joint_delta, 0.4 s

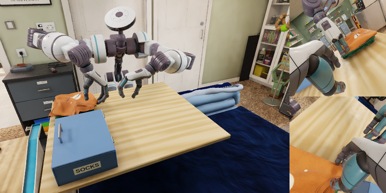R joints -22 131 60 91 123 -76 -59, 758 -302 954, 2 -37 -93, -3 93 -37, 46, tips 21 25 153, 30 91 155, 6 92 154. L joints 119 27 -71 84 114 -57 -39, 802 -116 964, 1 -34 -94, -4 94 -34, 45, tips 22 -25 153, 30 -90 154, 6 -91 154. Torso joints 268. Base. Camera 1668 -309 1407, -84 28 -46, 33 94 -2

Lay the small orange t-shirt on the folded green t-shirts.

R496520520467515479497501t500499501i500500499m500501500 L500500500500500500500501t500500500m500500500 B500500500
